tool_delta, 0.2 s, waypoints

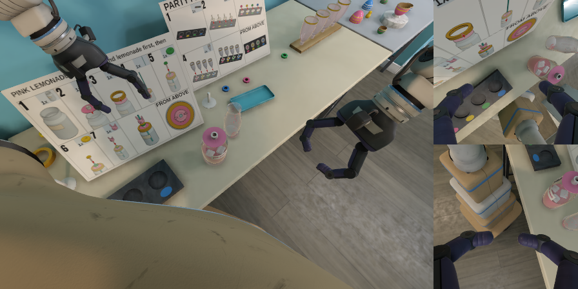R 199 368 159, -49 84 -21, -40 0 92, 30, tips 0 -24 130, 0 23 131. L -219 348 301, 31 95 -4, 94 -31 14, 94, tips 0 56 146, 0 -55 147. Base. Camera 581, 0 88 47, 100 0 0

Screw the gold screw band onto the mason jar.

R500500500t500499500i500500500 L478468504489499477480t500491501i500522499 B500500500
